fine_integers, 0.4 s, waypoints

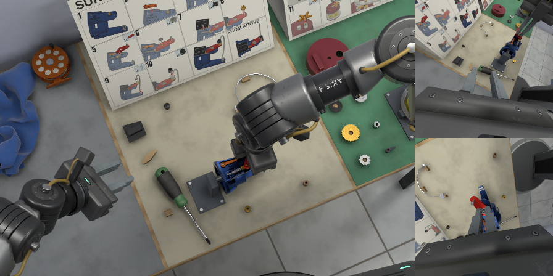R 459 -14 153, 1 0 -100, -100 5 -1, 8. L 504 247 213, 24 -66 -71, -94 -34 0, 30. Base. Camera 152 192 1372, 29 -10 -95, -36 -93 -1
45939,-1355,15312,-21654,22687,-164,767,50382,24714,21265,20971,-14705,8685,2989,0,0,0

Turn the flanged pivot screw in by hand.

45958,-1235,15215,-18820,25112,-68,2267,50372,24764,21298,20966,-14703,8692,2989,-4,0,4
